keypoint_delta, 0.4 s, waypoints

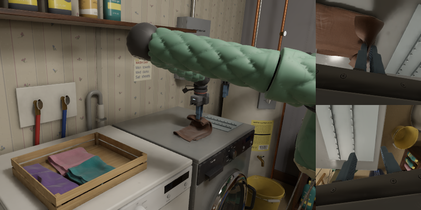R 415 288 1378, 0 100 0, 44 0 90, 51. L 230 370 1184, 4 100 4, 66 -6 75, 8. Base. Camera 449, 1 26 97, 100 -4 0

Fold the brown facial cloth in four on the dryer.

R500500500 L480492476482503479488498485 B500500500
